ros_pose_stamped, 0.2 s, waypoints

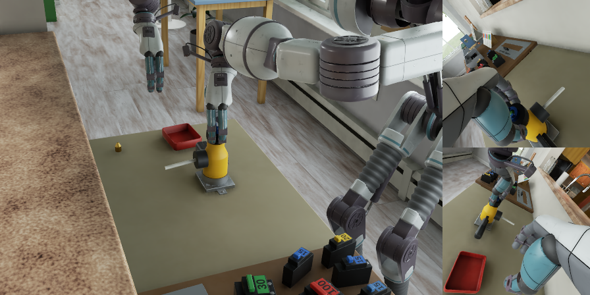R 606 -508 205, 3 5 -100, 51 86 5, 60, tips 21 18 153, 33 98 154, 9 98 155. L 600 -222 158, -1 0 -100, -58 -81 1, 42, tips 22 -25 153, 30 -87 154, 6 -86 154. Base. Camera 1365 725 813, -55 -67 -50, -78 63 3
right_pose: {position: {x: 0.6055, y: -0.5085, z: 0.2050}, orientation: {x: 0.262, y: 0.965, z: 0.026, w: 0.006}}
right_gripper: {position: 0.0598}
right_thumb: {thumb_x: 0.0213, thumb_y: 0.0180, thumb_z: 0.1534}
right_index: {index_x: 0.0334, index_y: 0.0983, index_z: 0.1544}
right_middle: {middle_x: 0.0087, middle_y: 0.0981, middle_z: 0.1545}
left_pose: {position: {x: 0.6000, y: -0.2215, z: 0.1579}, orientation: {x: 0.952, y: -0.306, z: -0.003, w: 0.004}}
left_gripper: {position: 0.0420}
left_thumb: {thumb_x: 0.0217, thumb_y: -0.0245, thumb_z: 0.1528}
left_index: {index_x: 0.0302, index_y: -0.0873, index_z: 0.1542}
left_middle: {middle_x: 0.0056, middle_y: -0.0864, middle_z: 0.1541}
base: {forward: 0.0000, left: 0.0000, turn_left: 0.000}

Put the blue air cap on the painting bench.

right_pose: {position: {x: 0.6054, y: -0.5075, z: 0.2060}, orientation: {x: 0.262, y: 0.965, z: 0.026, w: 0.007}}
right_gripper: {position: 0.0601}
right_thumb: {thumb_x: 0.0216, thumb_y: 0.0181, thumb_z: 0.1532}
right_index: {index_x: 0.0329, index_y: 0.0983, index_z: 0.1547}
right_middle: {middle_x: 0.0087, middle_y: 0.0983, middle_z: 0.1546}
left_pose: {position: {x: 0.6007, y: -0.2208, z: 0.1609}, orientation: {x: 0.969, y: -0.248, z: -0.007, w: 0.001}}
left_gripper: {position: 0.0267}
left_thumb: {thumb_x: 0.0226, thumb_y: -0.0470, thumb_z: 0.1480}
left_index: {index_x: 0.0290, index_y: -0.0713, index_z: 0.1502}
left_middle: {middle_x: 0.0058, middle_y: -0.0765, middle_z: 0.1512}
base: {forward: 0.0002, left: 0.0000, turn_left: 0.000}
